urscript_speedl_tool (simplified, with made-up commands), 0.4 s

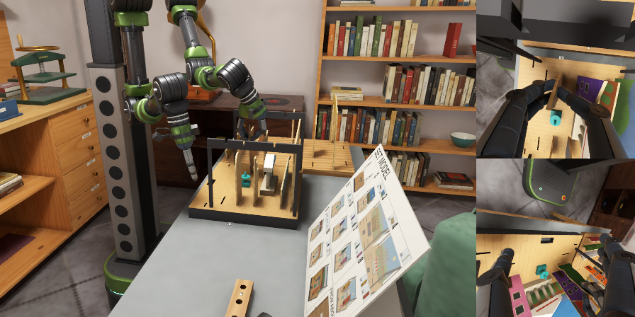R -143 403 1015, 11 83 55, -18 -53 83, 126, tips 0 -75 145, 12 74 146, -12 74 146. L 41 389 1143, -5 96 29, 98 10 -17, 0, tips 0 8 143, 12 -6 146, -12 -6 146. Base. Camera 529, 0 38 93, 100 0 0

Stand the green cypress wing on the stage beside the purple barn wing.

right: speedl(in_tool([0.000, 0.000, 0.000, 0.00, 0.00, 0.00]), a=5)
right: rq_move(0)
right: set_thumb([0.000, 0.000, 0.000])
right: set_index([0.000, 0.000, 0.000])
right: set_middle([0.000, 0.000, 0.000])
left: speedl(in_tool([-0.006, 0.001, 0.025, 0.00, 0.00, 0.00]), a=5)
left: rq_move(255)
left: set_thumb([0.000, 0.000, 0.000])
left: set_index([0.000, 0.000, 0.000])
left: set_middle([0.000, 0.002, -0.003])
set_base([0.000, 0.000, 0.000])
